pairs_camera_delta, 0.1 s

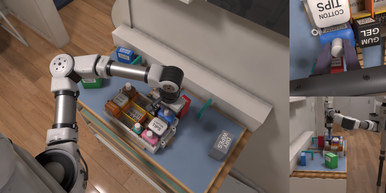R 88 59 851, 3 50 87, -78 -54 33, 22. Base. Camera 908, -3 -51 -86

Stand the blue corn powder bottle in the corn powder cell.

position x=+0 y=+1 z=+0 rotation rx=-0.1 ry=-0.1 rz=+0.1 grip=+12 | base forward=+0 left=+0 turn_left=+0.0
